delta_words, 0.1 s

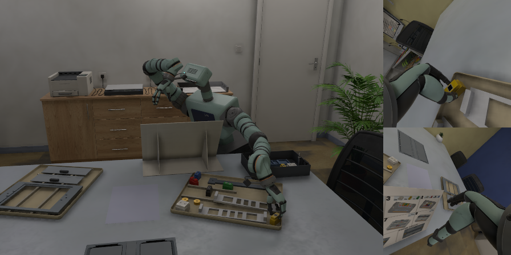R -150 394 1638, 0 100 0, -70 0 -71, 81, tips 13 -10 103, 18 89 104, 3 90 105. L 321 702 1065, 0 100 0, -70 0 72, 11, tips 13 -22 105, 13 -56 106, 5 -37 63. Base. Camera 742, 0 31 95, 100 0 0

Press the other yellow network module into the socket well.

R right 0 L right 1 down 1 near 1 close 6t500495500i500506500m500500500 B500500500
